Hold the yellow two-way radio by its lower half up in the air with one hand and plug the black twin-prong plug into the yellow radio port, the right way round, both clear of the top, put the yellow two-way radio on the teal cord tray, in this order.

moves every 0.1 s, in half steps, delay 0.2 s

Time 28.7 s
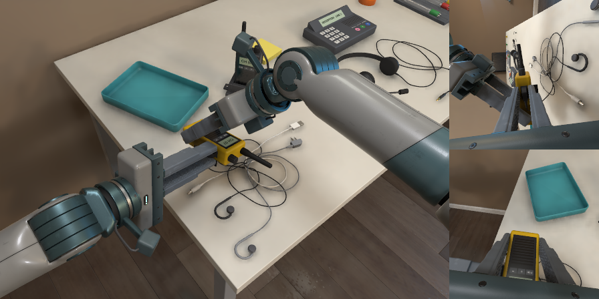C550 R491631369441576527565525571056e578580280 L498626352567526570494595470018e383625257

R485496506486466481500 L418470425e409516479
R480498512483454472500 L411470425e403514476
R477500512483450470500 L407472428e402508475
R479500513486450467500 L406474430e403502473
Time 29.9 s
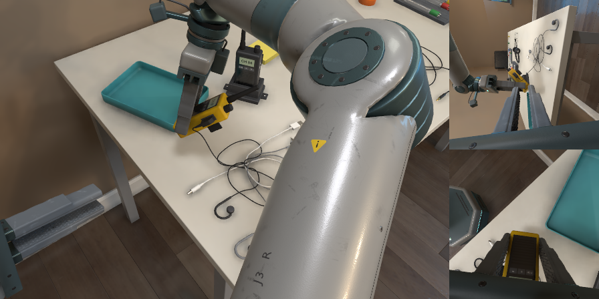C550 R484632377484597482510520597056e525552312 L456614319567526570494595471018e338628242

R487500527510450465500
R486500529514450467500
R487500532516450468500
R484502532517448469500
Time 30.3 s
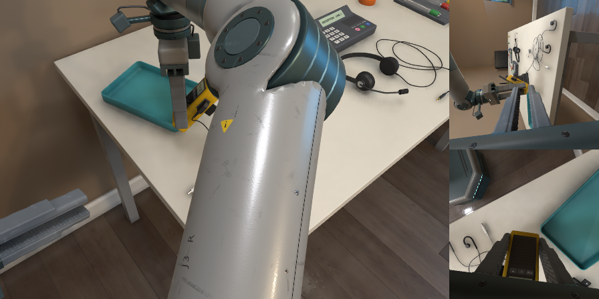C550 R481633383513598487480516597056e509550315 L454614318566526570494595470018e337628242

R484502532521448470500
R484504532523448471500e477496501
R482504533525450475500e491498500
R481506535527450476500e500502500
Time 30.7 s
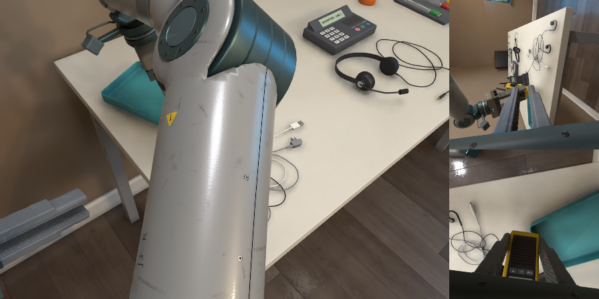C550 R479634388531595503456512589056e501547315 L454614318567526570494595470018e337628242

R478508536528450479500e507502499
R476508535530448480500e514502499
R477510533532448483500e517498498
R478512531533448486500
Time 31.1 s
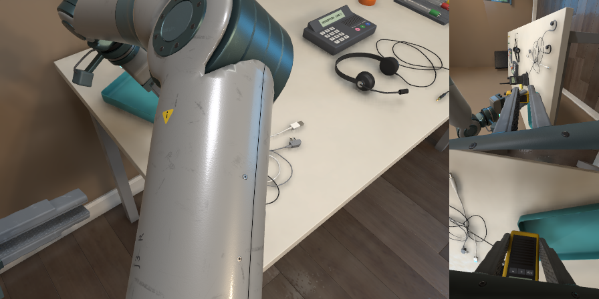C550 R476636395539587529432507573056e503547315 L454614318567526570494595470018e337628242

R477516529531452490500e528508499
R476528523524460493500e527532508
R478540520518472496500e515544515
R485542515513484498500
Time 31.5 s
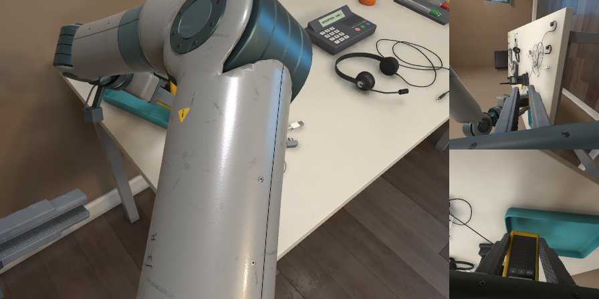C550 R472639401533576556413502549056e508548315 L454613318567526570494595470018e337628242

R491536509
R496520500503498499500
hold
hold
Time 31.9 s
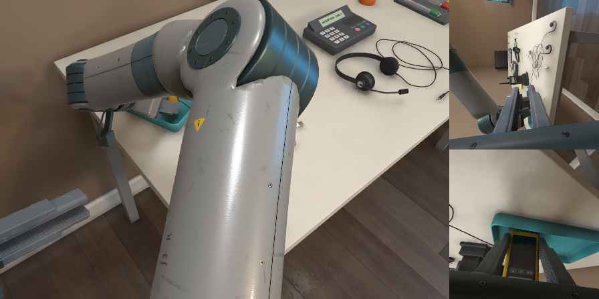C550 R469647404528572564409500541056e508553317 L454614318567526570494595470018e337628242

hold
R499498497500500500515
hold
hold
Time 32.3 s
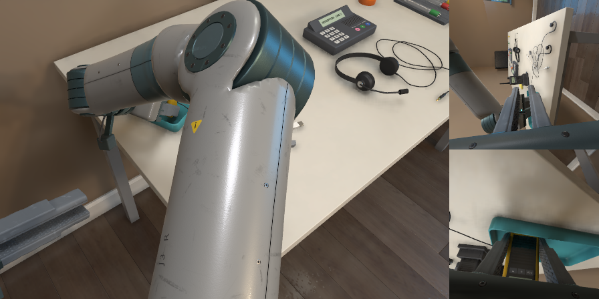C550 R469648404528572564409500541056e508553317 L454614318567526570494595470018e337628242

hold
R496488491
R489468474
R489446450
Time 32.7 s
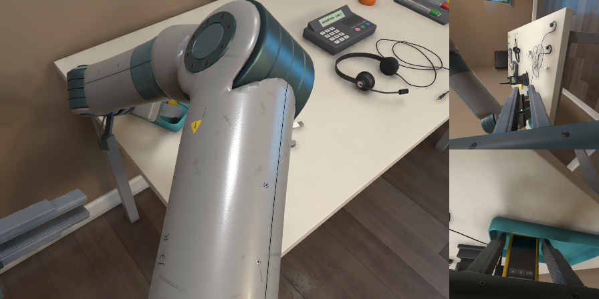C550 R469647403528572564409500541071e508553317 L454614318567526570494595470018e337628242

R499430428
R529430422496506503500
R573444435487518507500
R610460454481528510500
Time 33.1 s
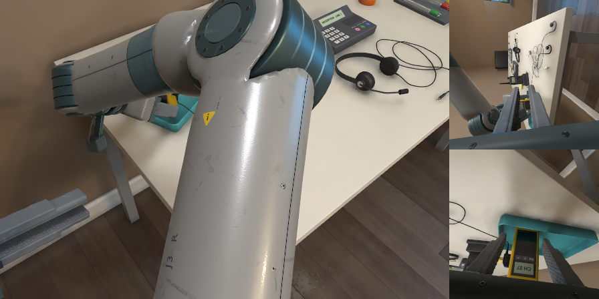C550 R469637393528572564409499541071e513545312 L454613318567526570494595470018e337628242

R631474474476534514500
R638484487475536516489
R638490494475536516500
R637494501477536517483
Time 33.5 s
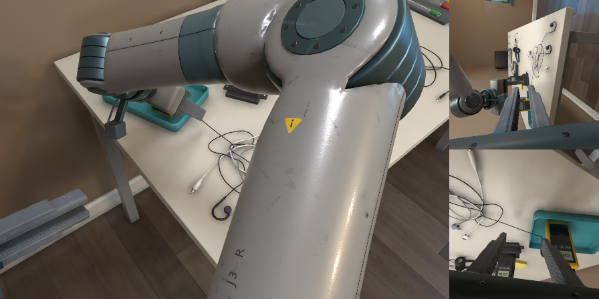C550 R490632388532581548418499557066e530543306 L455614318567526570494595470018e337628242

R636498507479536518500
R634502510480536519489
R632506514481536522500
R630512517483536523495
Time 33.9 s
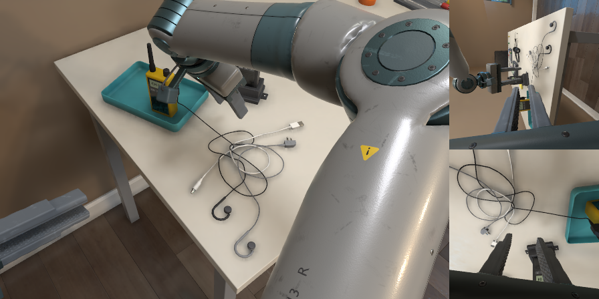C550 R514632389531591529432499573038e542548303 L454614318567526570494595470018e337628242

R626520520486536522500
R615532520487532520500
R592542519491526516500
R565538515494516510500
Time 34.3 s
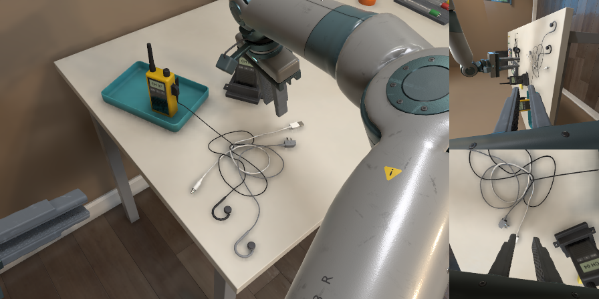C550 R536636393522597513449500586033e547556303 L455614318567526570494595470018e337628242

R533524507
hold
R501498498
hold
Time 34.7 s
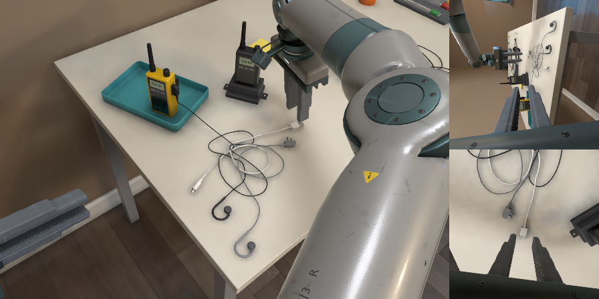C550 R545641395518598509456500590033e546561306 L454614318567526570494595470018e336628242

hold
R497514496500502500497
R495530493500504500495
R498540492
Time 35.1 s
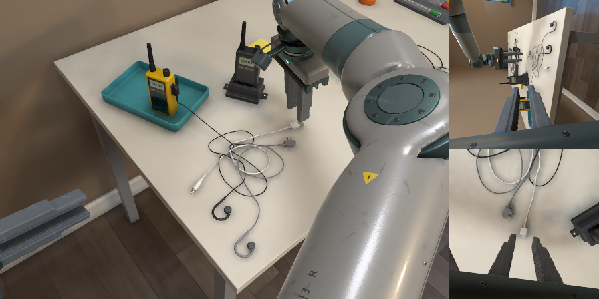C550 R544643395518598509456500590027e546562306 L454614318567526570494595470018e337628242

R499540493
R502532497
R504524497
hold
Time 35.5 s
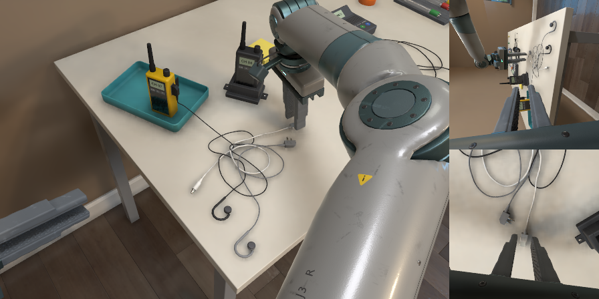C550 R544650395518598509457500590028e546564306 L454614318567526570494595470018e337628242

R501504498
R499498497
hold
hold
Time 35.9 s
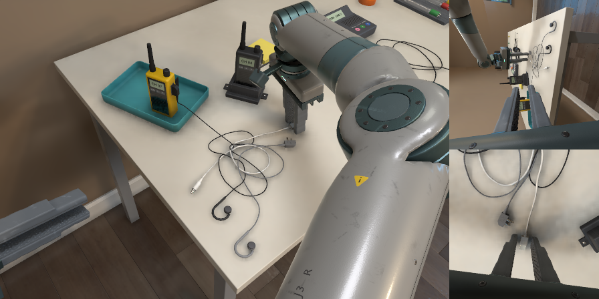C550 R545651395518598509457500590028e546565307 L454614318567526570494595470018e337628242

R499496497501502498473
hold
hold
hold
R504496500500492500500
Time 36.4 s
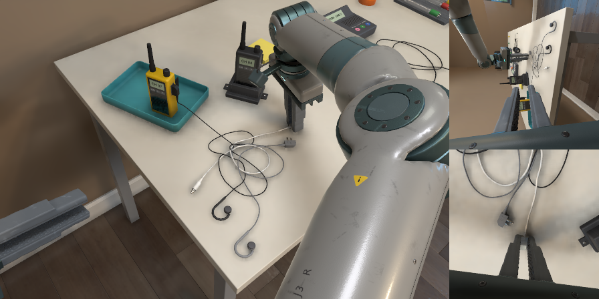C550 R545651395519598509458500591014e545565307 L454614318567526570494595470018e337628242

R514492508500478500500
R521492516502466501500
R524492518502462501500
R526494519500460500500e494512506
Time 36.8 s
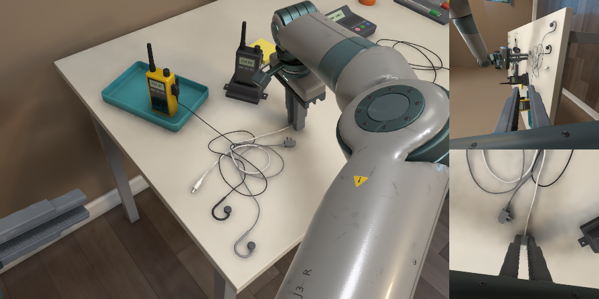C550 R547651397518598511448500586014e546566307 L454614318567526570494595470018e337628242

R526496519500460500500e491512509
R523498520501460498500
R522502519501462498500
R517502514503470499500
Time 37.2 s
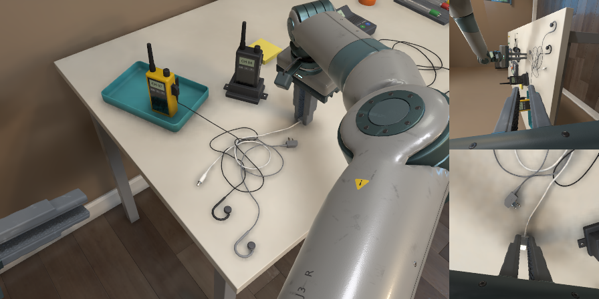C550 R551651401514598515429500571014e546568307 L454614318567526570494595470018e337628242

R510500506502482501500
hold
hold
R499496497
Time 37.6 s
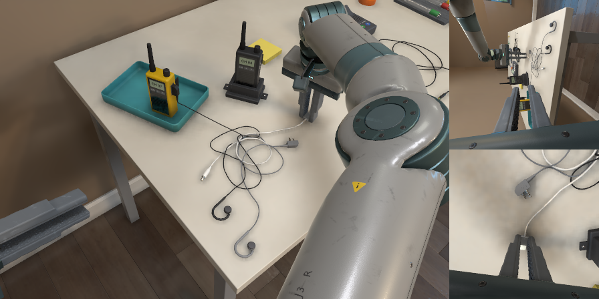C550 R554651403512598517420499560014e547569307 L454614318567526570494595470018e336628241

hold
hold
R499496497500500500510
R499496497500500500509
hold
